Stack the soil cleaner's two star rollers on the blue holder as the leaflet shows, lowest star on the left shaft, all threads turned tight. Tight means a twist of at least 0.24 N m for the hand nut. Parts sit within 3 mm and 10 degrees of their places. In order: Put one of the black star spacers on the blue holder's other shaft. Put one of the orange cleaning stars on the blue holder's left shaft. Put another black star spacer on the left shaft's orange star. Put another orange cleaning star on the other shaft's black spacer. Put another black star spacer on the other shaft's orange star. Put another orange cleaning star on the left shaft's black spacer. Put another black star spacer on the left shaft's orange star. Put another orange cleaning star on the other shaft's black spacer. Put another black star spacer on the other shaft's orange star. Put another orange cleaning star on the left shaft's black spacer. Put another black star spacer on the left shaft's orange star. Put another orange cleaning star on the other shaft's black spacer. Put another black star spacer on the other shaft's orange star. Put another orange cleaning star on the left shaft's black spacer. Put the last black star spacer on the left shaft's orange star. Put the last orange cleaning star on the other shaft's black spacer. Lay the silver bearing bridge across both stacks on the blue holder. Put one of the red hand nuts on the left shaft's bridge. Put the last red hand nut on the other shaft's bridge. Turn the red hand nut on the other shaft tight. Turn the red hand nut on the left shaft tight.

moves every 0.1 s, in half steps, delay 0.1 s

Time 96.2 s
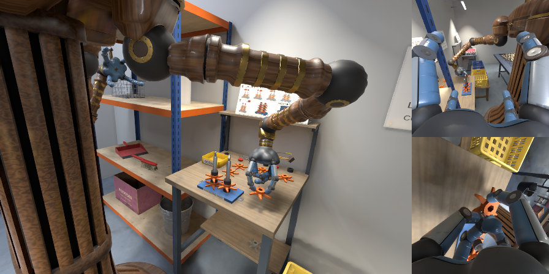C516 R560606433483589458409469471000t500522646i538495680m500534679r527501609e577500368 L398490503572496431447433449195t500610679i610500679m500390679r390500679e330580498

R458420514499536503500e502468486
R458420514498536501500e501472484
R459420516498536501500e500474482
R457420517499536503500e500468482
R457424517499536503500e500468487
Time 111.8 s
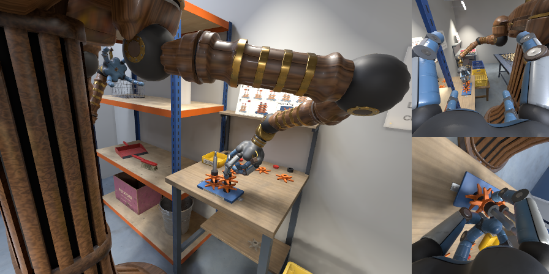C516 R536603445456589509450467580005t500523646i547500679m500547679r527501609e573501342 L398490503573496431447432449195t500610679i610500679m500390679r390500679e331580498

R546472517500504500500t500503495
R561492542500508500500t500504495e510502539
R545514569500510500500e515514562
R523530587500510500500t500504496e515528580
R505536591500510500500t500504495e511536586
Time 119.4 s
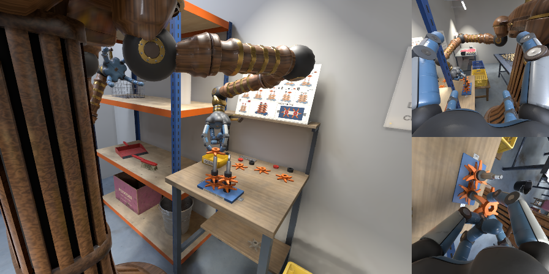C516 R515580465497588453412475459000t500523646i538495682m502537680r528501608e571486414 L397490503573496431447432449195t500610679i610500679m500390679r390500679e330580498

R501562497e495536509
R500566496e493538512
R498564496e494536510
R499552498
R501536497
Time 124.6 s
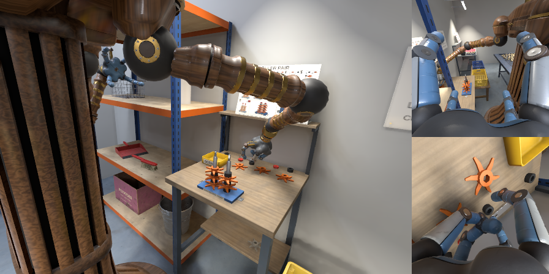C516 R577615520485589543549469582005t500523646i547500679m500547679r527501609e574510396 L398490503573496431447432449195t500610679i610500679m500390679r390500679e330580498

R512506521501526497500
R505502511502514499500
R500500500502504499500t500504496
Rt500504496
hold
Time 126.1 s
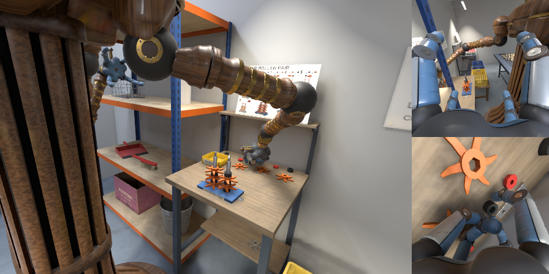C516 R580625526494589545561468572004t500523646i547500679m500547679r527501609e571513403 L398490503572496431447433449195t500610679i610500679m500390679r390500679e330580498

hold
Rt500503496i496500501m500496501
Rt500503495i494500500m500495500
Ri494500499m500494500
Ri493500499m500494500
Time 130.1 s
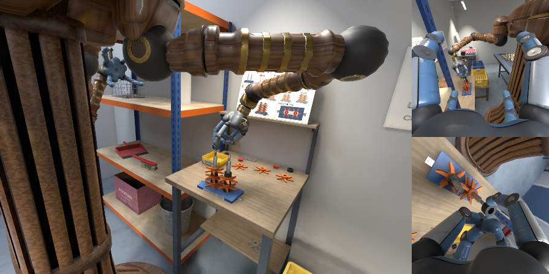C516 R520574459455589498434467567000t500523646i532499679m499532679r527501609e578486362 L398490503572496431447432449195t500610679i610500679m500390679r390500679e330580498

R498534496497500504500
R498542496e501524511
R499542498e500522513
R500544500e500528509
R499546498e499532507
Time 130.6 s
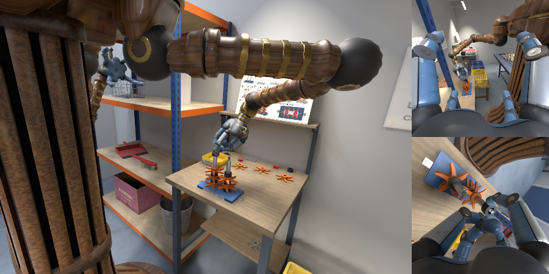C516 R520585459453588497434467568000t500523645i532499679m499532679r527501609e578493364 L398490503572496431447432449195t500610679i610500679m500390679r390500679e331580497

R498550496e498530514
R499550498e498528514
R499544498
R499530498
R499516498
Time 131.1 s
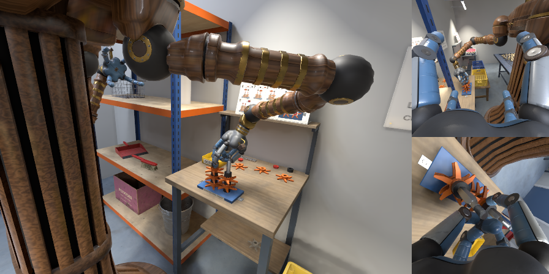C516 R520598459453588497434467568000t500522646i532499679m499532679r528501608e577500365 L398490503573496431447432449195t500610679i610500679m500390679r390500679e330580497

hold
hold
hold
Rt500503495i504500499m500504499
hold
Rt500503495i504500499m500504499
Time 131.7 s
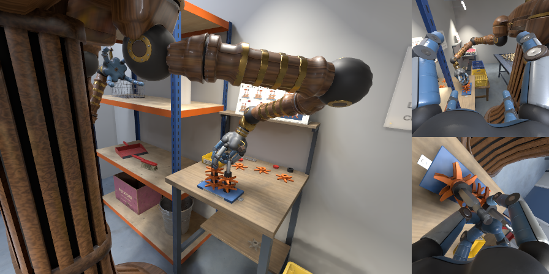C516 R520598459453588497434467568000t500523645i534499678m499534678r527501609e577500365 L398490503572496431447432449195t500610679i610500679m500390679r390500679e330580497

Ri504500499m500504499
Ri505500500m500506500
Rt500504496i507501501m501507501
Rt500504496i507501501m501508502
Rt500504496i507500501m501507501
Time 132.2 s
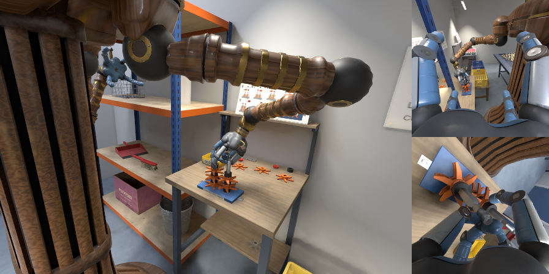C516 R520598459453588497434467568001t500522647i543500678m500543678r528501608e577500365 L398490503572496431447432449195t500610679i610500679m500390679r390500679e330580497

Rt500504497i505500501m500504501
Rt500504495
Rt500502496
hold
R501496497t500502496
R513480498500504500500t500503495
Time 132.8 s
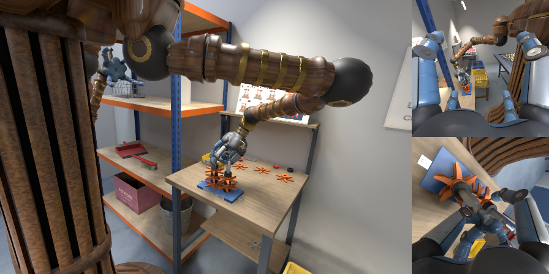C516 R520598459453588497434467568005t500522646i547500679m500547679r527501609e577500365 L398490503572496431447432449195t500610679i610500679m500390679r390500679e330580497

R530464503500512500500t500504494
R552470519500526500500t500504495e500482482
R568486538500540500500t500504496e500490487
R568506556500550500500t500503497e499508498
R557524566500554500500t500504495e499522512
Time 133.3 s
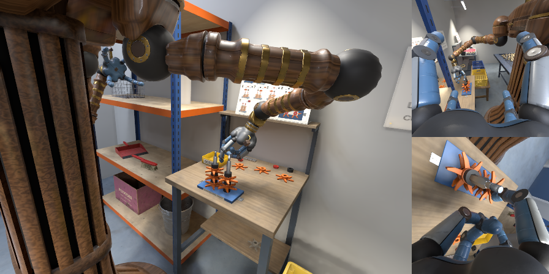C516 R534593467454588510456468584005t500523646i547500679m500547679r527501609e577498361 L398490503573496431447433449195t500610679i610500679m500390679r390500679e330580498

R548536570501554497500t500503496e500522522
R544542572501554497500e500524527
R541542574501554497500e500522531
R541542574501554497500t500503495e500518540
R539542574503556496500e499518543
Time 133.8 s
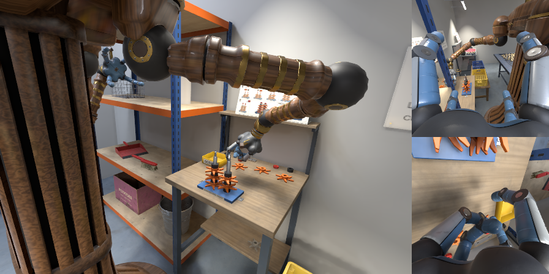C516 R547603486464589529498469595005t500523646i547500679m500547679r527501609e577502368 L398490503573496431447432449195t500610679i610500679m500390679r390500679e330580498

R537544575503556496500e498516550
R534542573501552497500t500504496e497512557
R531538567501548497500t500504496e495512563
R524530557503540496500t500504495e494512552
R516522541504530498500t500502496e494512538
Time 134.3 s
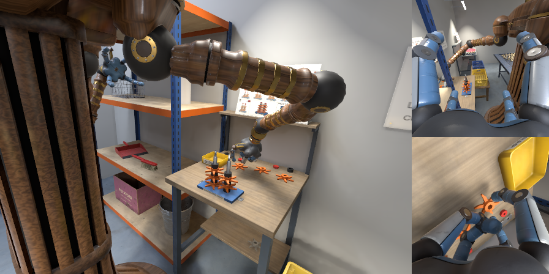C516 R557615507483589541542469585004t500523646i547500679m500547679r527501609e576506382 L398490503573496431447432449195t500610679i610500679m500390679r390500679e330580498

R507510519502516499500
R502502504t500503496
Rt500503495
hold
hold
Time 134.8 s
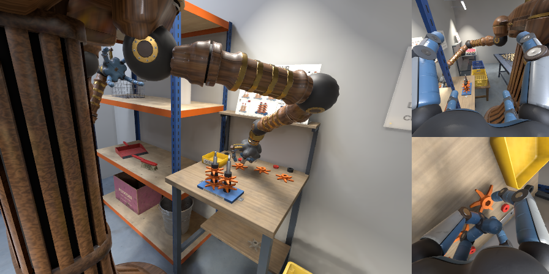C516 R559617511487589544551468580005t500522646i547500679m500547679r528501608e576507387 L398490503573496431447433449195t500610679i610500679m500390679r390500679e330580497

Rt500504496
R496508502t500504496
R495526507
R495536509
R497534504t500502496
R499522498
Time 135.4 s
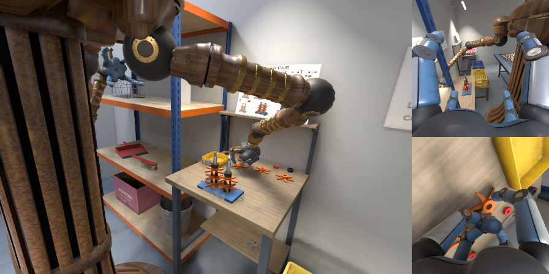C516 R559622513487589544550468580004t500523646i547500679m500547679r527501609e574511389 L398490503573496431447432449195t500610679i610500679m500390679r390500679e330580498

R499508498501500497500t500503495
Rt500504494
Rt500504495
Rt500504496
Rt500503496i496500501m500496501
Rt500504495
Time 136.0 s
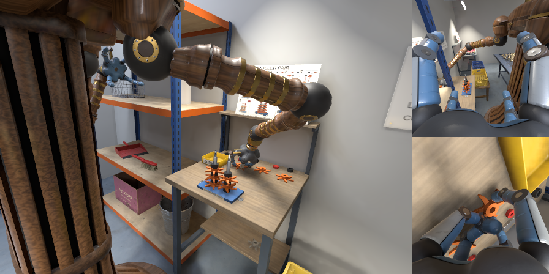C516 R559625513488589544550467580005t500522646i547500679m500547679r527501608e574513390 L398490503573496431447433449195t500610679i610500679m500390679r390500679e330580497

R500498496t500503495i496500501m500495500
Ri496500501m500494500
Ri496500500m500494499
Rt500503495i495500500m500494499
Ri495500500m501493499
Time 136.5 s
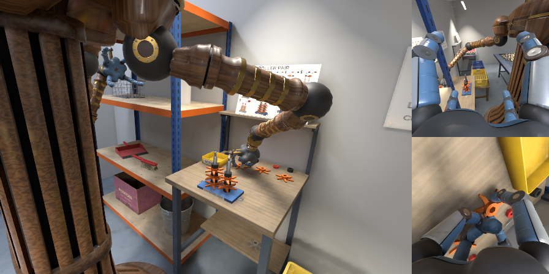C516 R559625512488589544550467580000t500523645i544500681m500541680r527501609e574513389 L398490503572496431447433449195t500610679i610500679m500390679r390500679e330580497

hold
Rt500504496m502494499
Rt500504496m503493498
Rm503492498
Ri496500499m503492497
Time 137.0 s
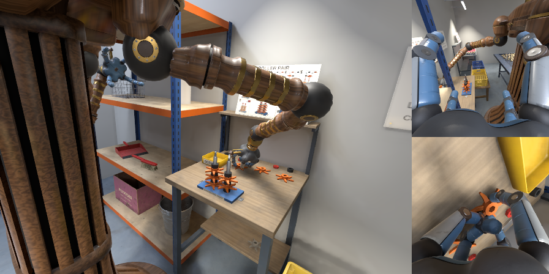C516 R559625513488589544550467580000t500523646i542500682m500537680r527501609e574513389 L398490503572496431447433449195t500610679i610500679m500390679r390500679e330580498

hold
R496494497
R496480493498498501500e504482503
R494462478500494500500
R490448456500488500500
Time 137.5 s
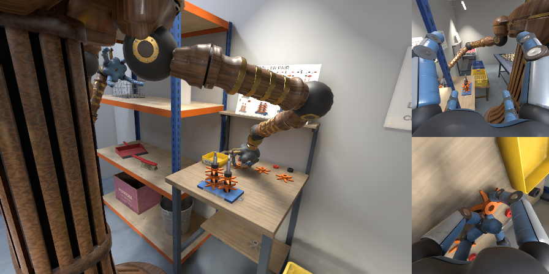C516 R558622512487589544549468581000t500523646i543498682m500532678r528501609e575510387 L398490503572496431447432449195t500610679i610500679m500390679r390500679e330580497

R484442436500482500500
R482438427500478500500e510456439
R480436423500476500500e508452434
R479434421498474501500e503460429
R479434421499474503500e500460431
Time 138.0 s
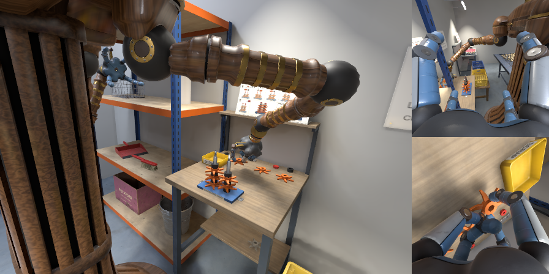C516 R554606493481589541534467588000t500523646i543498682m500532678r527501609e578497368 L398490503573495431447433449195t500610679i610500679m500390679r390500679e330580497

R480434423499474503500e496464433
R479434421499476503500e492466430
R477434422499476503500e491466431
R477436422498474501500e487468433
R475434423498474501500e484468436
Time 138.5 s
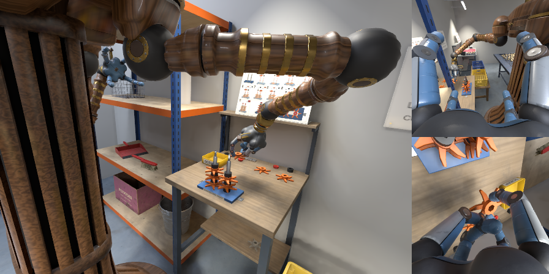C516 R549590474472589536515467593000t500523647i543498682m500532678r528501609e576488352 L398490503572495431447432449195t500610679i610500679m500390679r390500679e330580498

R473438422499474503500e482468435
R469442419499474503500e478474437
R465452424499476503500e478476442
R459466431499478503500
R463484447498484501500
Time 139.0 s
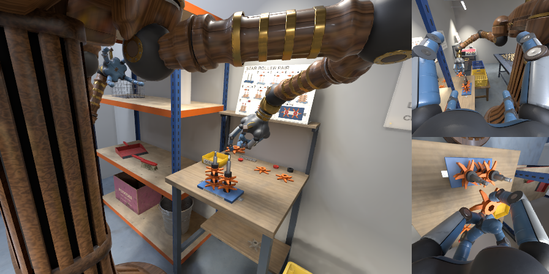C516 R540573450464589528492467594000t500523646i543498682m500532678r527501609e569478330 L398490503572496431447433449195t500610679i610500679m500390679r390500679e331580497

R471502463498488501500
R482510478
R493506490501496502500
hold
hold
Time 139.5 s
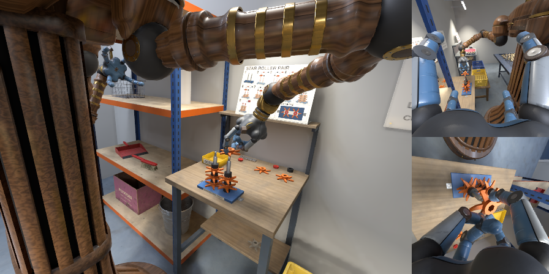C516 R535574443462589525484467593000t500522647i543498682m500532678r528501608e567479326 L398490503572496431447432449195t500610679i610500679m500390679r390500679e331580497

hold
hold
R498498501
R496498502
hold
hold
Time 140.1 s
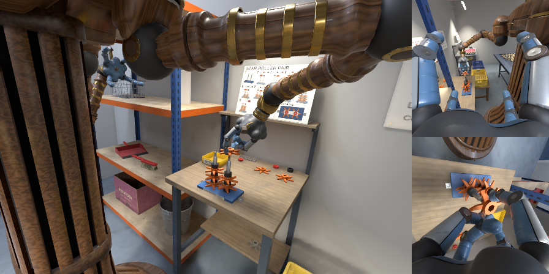C516 R534573443462589525484467593000t500523646i543498682m500532678r527501609e568479327 L398490503573496431447432449195t500610679i610500679m500390679r390500679e331580497

hold
R500508500502494504500
R502518504504490507500
R502532504503492505500e507534514
R500542500e506526513
R499546498e505526511
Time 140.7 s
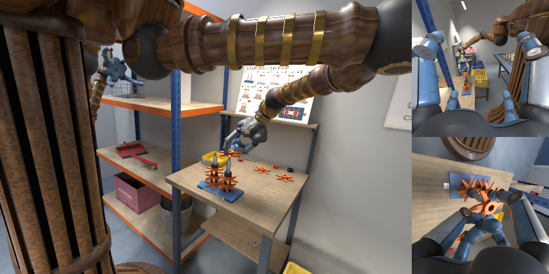C516 R535579444457587524480465592000t500523646i543498682m500532678r527501609e569486328 L398490503573496431447432449195t500610679i610500679m500390679r390500679e330580498

R498546496e504526512
R499554498e504532513
R497560499e504538512
R497550499e503532510
R499536498e502522508
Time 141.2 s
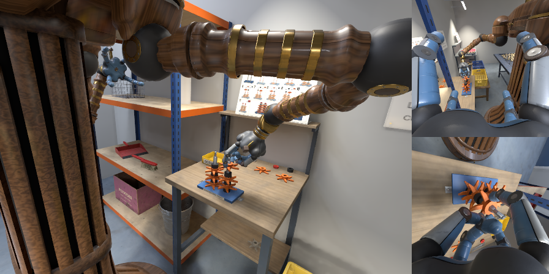C516 R535594444457587524480465592000t500523647i543498682m500532678r528501608e569495330 L398490503573496431447432449195t500610679i610500679m500390679r390500679e330580498

R499518498
hold
hold
hold
Rt500502496i504500500m500504499
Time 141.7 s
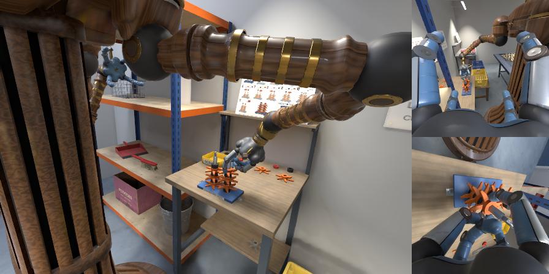C516 R535597444457587524480465592000t500523646i543498682m500532678r527501609e569496331 L398490503573496431447433449195t500610679i610500679m500390679r390500679e330580498

Ri506500500
Rt500503495m500504499
Rt500504495i502500499m500504499
Rt500504496i500501499m500506501
Rt500504496i500502499m500508502
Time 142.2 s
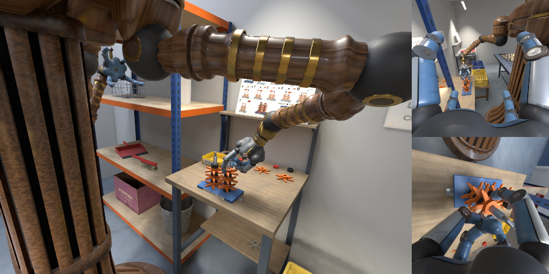C516 R535598444457587524480465592000t500522647i548498681m500538676r527501608e569496331 L398490503572496431447432449195t500610679i610500679m500390679r390500679e330580498

Rt500504495i500502498m500509502
Rt500503495
Rt500502496
hold
Rt500503495
hold
R501496497
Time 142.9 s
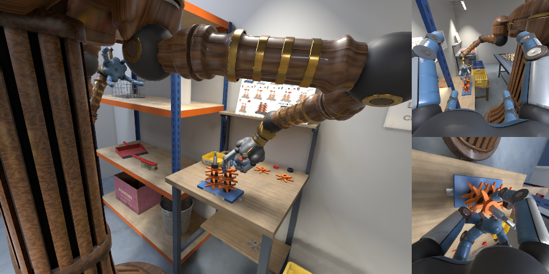C516 R535598444457587524480465592004t500522646i547500679m500547678r528501608e569496331 L398490503572496431447432449195t500610679i610500679m500390679r390500679e330580498

R510482488500508500500t500504496
R523470478500518500500t500504496
R541476475500534500500
R563492483501546502500t500503496e475490450
R573506504501552502500e486494471
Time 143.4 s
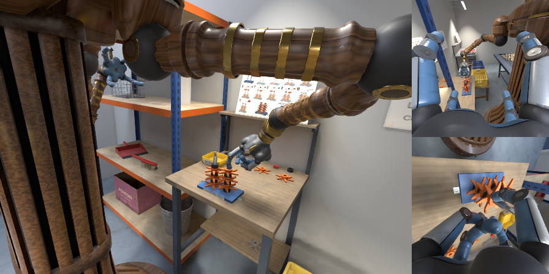C516 R545593440464587534503465594004t500523646i547500679m500547678r527501609e565492320 L398490503572496431447433449195t500610679i610500679m500390679r390500679e330580498

R574514528501554502500e498504496
R570518543503554501500e506508513
R569522551502554499500t500503495
R569522555504556498500
R567522559504556498500
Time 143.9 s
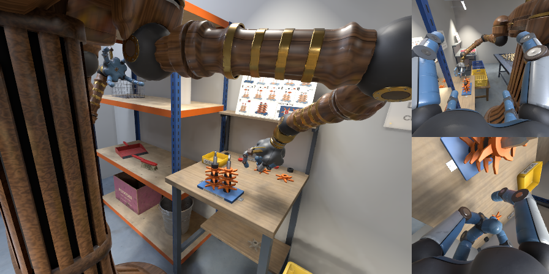C516 R564598451482586547545465582005t500522646i547500679m500547678r528501608e566493322 L398490503573496431447432449195t500610679i610500679m500390679r390500679e331580498

R568522560504554498500t500504496
R568522565504554498500t500504495
R568524567504556498500t500503495
R568524569505556496500t500502496e505584551
R568524569505556496500t500503496e501590562
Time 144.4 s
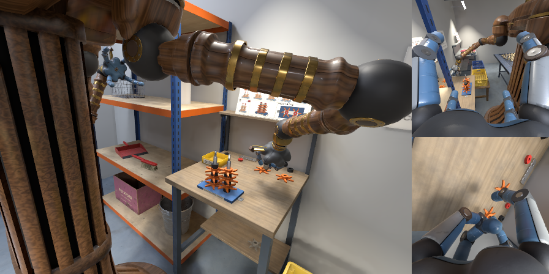C516 R584605468507585552580464548004t500523645i548500679m500547678r527501609e569505333 L398490503573496431447432448195t500610679i610500679m500390679r390500679e330580498

R568522571503556496500t500503495e500590572
R569522573502556495500e498588586
R570524575502556495500e496578600
R571524576502556495500t500504496e495566612
R568522576502554495500t500504497e493552622
